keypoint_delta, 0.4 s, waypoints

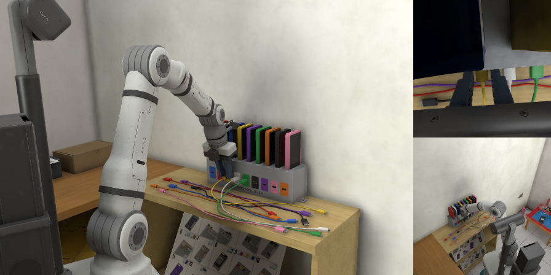R 48 473 1395, 19 96 21, 76 0 -65, 22. Camera 532, -1 24 97, 100 4 0

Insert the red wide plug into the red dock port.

R496481496496500500499500504
